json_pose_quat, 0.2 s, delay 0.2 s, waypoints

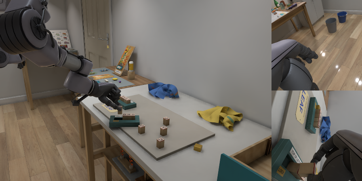R 177 -372 92, 26 -72 -64, 95 32 3, 9, tips 15 28 124, 21 58 125, 5 45 63, -12 43 55, -28 40 51. L 318 349 175, 29 9 -95, 44 -90 5, 96, tips 15 12 123, 26 -105 124, 5 -106 125, -16 -106 122, -40 -102 103. Base. Camera -553 -830 458, 84 44 -32, 46 -89 0
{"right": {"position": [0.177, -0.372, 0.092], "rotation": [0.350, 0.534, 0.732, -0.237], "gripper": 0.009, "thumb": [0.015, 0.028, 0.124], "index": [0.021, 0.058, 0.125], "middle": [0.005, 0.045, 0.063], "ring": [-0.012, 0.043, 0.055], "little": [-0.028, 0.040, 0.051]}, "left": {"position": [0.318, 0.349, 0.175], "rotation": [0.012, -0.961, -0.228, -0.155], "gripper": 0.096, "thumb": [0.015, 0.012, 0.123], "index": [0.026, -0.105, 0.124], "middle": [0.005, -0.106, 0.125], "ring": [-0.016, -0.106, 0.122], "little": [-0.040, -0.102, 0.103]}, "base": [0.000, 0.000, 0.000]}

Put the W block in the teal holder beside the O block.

{"right": {"position": [0.179, -0.372, 0.089], "rotation": [0.341, 0.542, 0.736, -0.219], "gripper": 0.000, "thumb": [0.020, 0.047, 0.118], "index": [0.020, 0.039, 0.117], "middle": [0.005, 0.044, 0.064], "ring": [-0.012, 0.042, 0.056], "little": [-0.027, 0.039, 0.052]}, "left": {"position": [0.319, 0.349, 0.175]}}
